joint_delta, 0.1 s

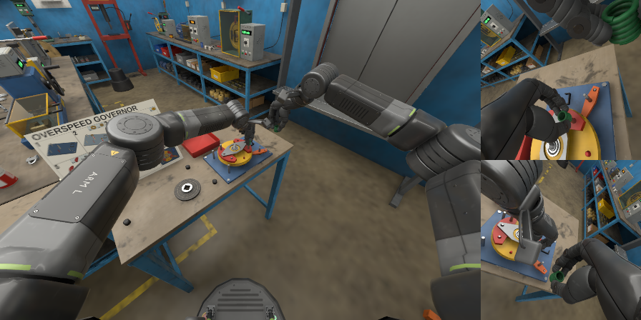R joints 90 36 -79 81 79 -65 15, 600 -142 233, 0 0 -100, 86 50 0, 12, tips 15 32 124, 24 59 125, 6 60 125, -10 43 56, -22 42 51. L joints 91 2 -107 49 79 -45 38, 659 -41 115, 2 -2 -100, -94 33 -3, 12, tips 15 -33 124, 23 -60 125, 6 -61 125, -10 -43 56, -22 -42 51. Torso joints 385. Base. Head 0 45. Camera 76 -2 579, 70 0 -71, 0 -100 0

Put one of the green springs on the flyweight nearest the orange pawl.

R500500500500500500500489t500513496i498494497m500493497r500500500l500500500 L486497497494490511504488t501488496i499507498m500506497r499500500l500500500 B500500500
